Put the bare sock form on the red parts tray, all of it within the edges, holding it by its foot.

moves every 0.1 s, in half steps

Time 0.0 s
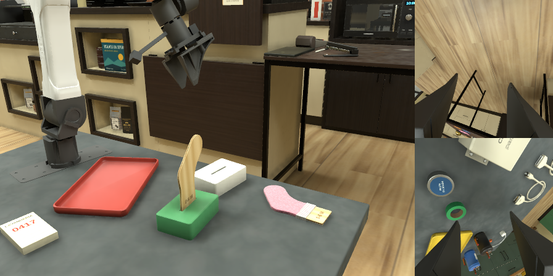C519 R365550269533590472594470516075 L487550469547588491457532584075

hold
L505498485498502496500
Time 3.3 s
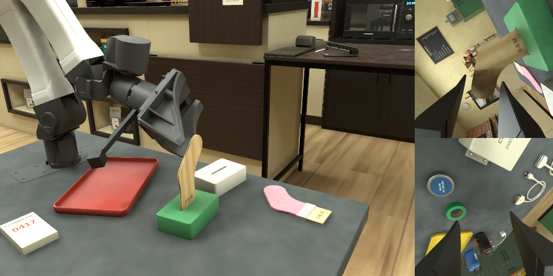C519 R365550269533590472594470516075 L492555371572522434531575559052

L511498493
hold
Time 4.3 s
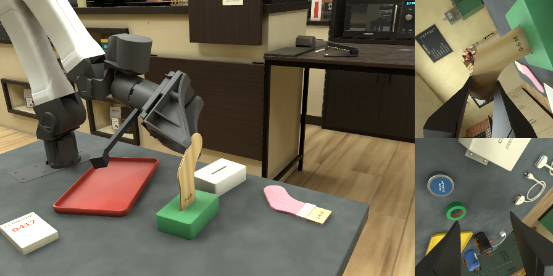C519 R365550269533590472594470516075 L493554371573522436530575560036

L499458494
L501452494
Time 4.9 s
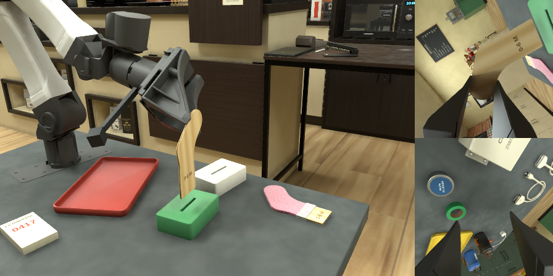C519 R365550269533590472594470516075 L494545371573522435530575559036

hold
L496488498506506501500
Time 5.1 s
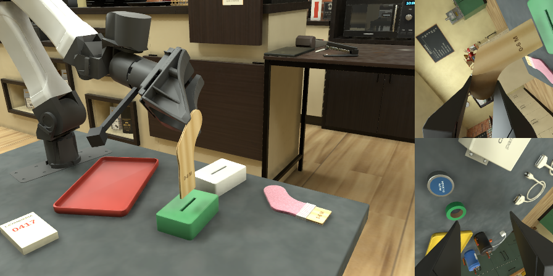C519 R365550269533590472594470516075 L493545371573523435530575560036

L492482499512512503500
L486472501524520504500
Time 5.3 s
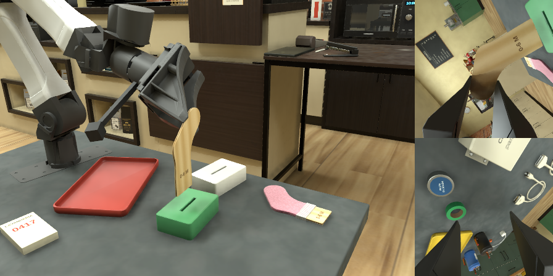C519 R365550269533590472594470516075 L492544371569527433532572562036

L478472506533526505500
L469474509541532506500
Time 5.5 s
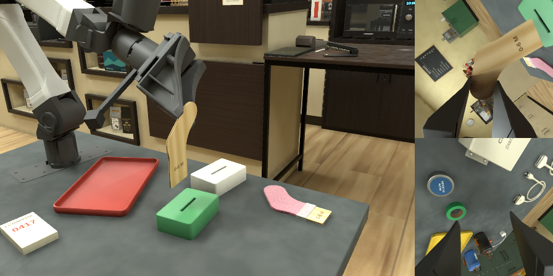C519 R365550269533590472594470516075 L490541371562537431536565567036

L461480512545536508500
L453488516549540509500
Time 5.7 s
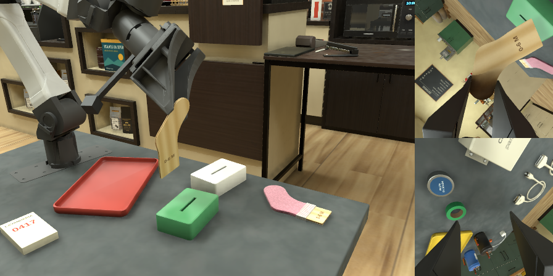C519 R365550269533590472594470516075 L486540373553550431542555572036

L446498519553544511500
L438512520557546513500
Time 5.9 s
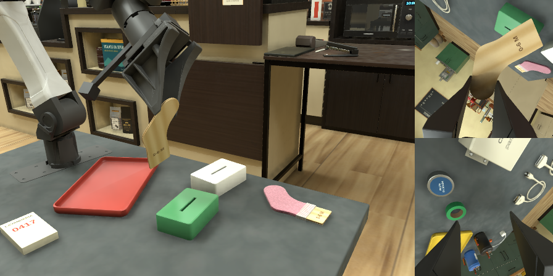C519 R365550269533590472594470516075 L481540374540564434551544574036

L432522523559548512500
L432534526559548512500
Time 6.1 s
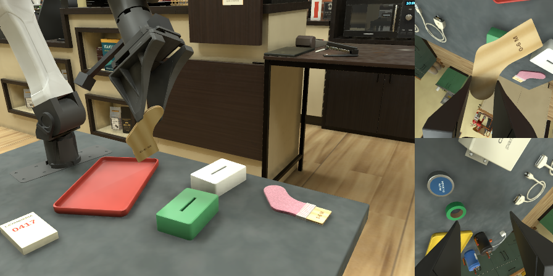C519 R365550269533590472594470516075 L474543377527577443561532573036

L432542528559548512500
L434552528561546510500
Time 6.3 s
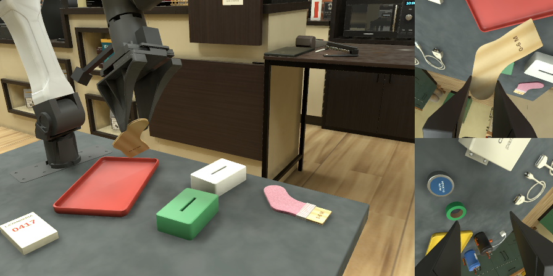C519 R365550269533590472594470516075 L467548380516589456571521568036

L438560528561546510500
L442566528561546512500
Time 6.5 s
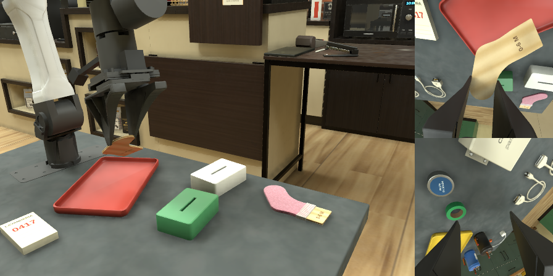C519 R365550269533590472594470516075 L461554382507596474580511559036

L450568525559546512500
L460564522551540511500
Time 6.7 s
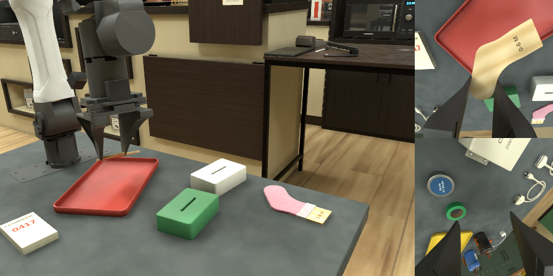C519 R365550269533590472594470516075 L457560384500600492588504548036

L468560519545534510500
L479546514535526507500
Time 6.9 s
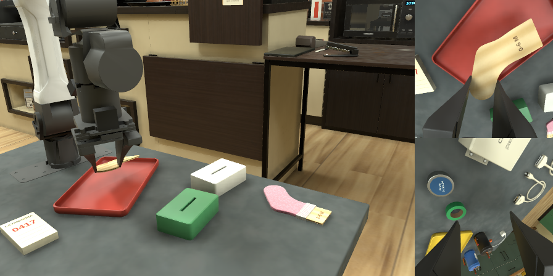C519 R365550269533590472594470516075 L454565386497600505592500539036

L487536511525518506500
L493522507515510505500
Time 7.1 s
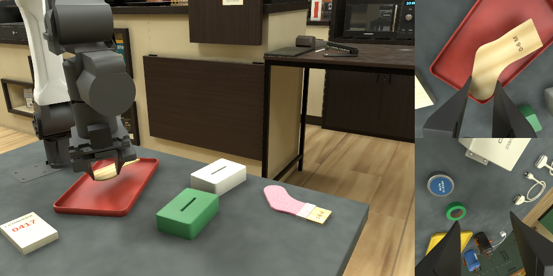C519 R365550269533590472594470516075 L454568387496599512594499535036

hold
hold
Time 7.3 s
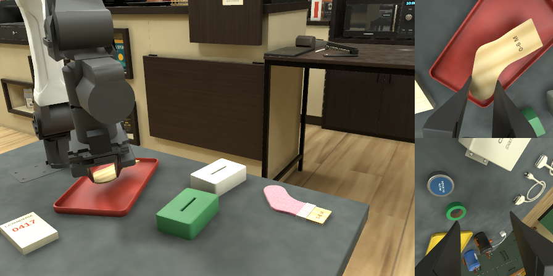C519 R365550269533590472594470516075 L453568387495599514594500534036

hold
L497520506509502505500
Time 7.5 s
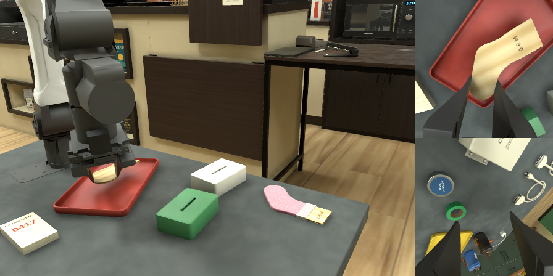C519 R365550269533590472594470516075 L453569387495599514594500534036

L493538513515502511500
L491542515517500512500
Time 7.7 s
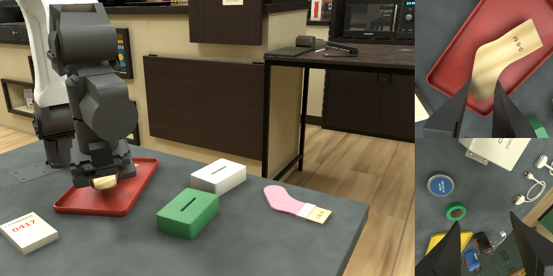C519 R365550269533590472594470516075 L453573388491598520594502534036

L493530509513502509516
L496516504
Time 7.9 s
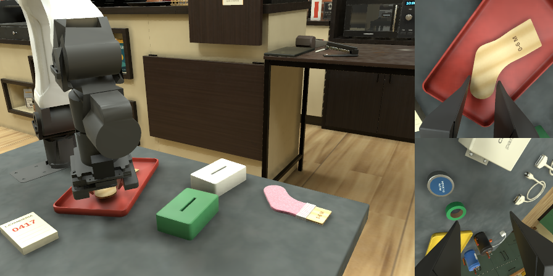C519 R365550269533590472594470516075 L452575389489597523594503534050

L500508502502500502500
hold
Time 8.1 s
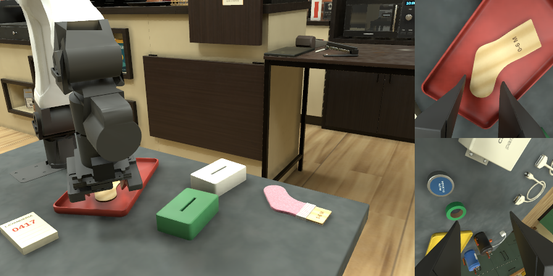C519 R365550269533590472594470516075 L452575389488597523594503534052

L500504500
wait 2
L500484498496502496500
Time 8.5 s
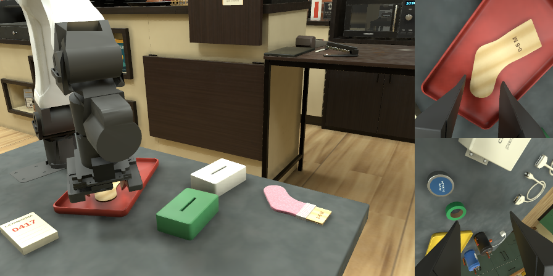C519 R365550269533590472594470516075 L452575389489597523594503534052

L502462496491502493523
L503428494487502491500
